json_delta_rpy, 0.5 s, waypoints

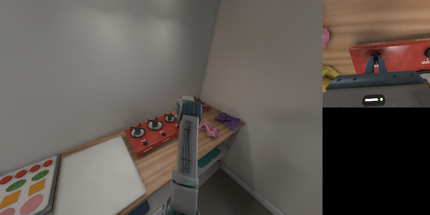R 553 -409 93, 1 -1 -100, -5 100 -1, 11. Base. Camera 2 104 711, 74 -44 -51, -51 -86 0

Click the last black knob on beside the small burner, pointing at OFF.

{"arm": {"position": {"x": -0.2, "y": 1.2, "z": 9.9}, "rotation": {"roll": 0.3, "pitch": 0.4, "yaw": 0.0}, "grip": 0.22}}
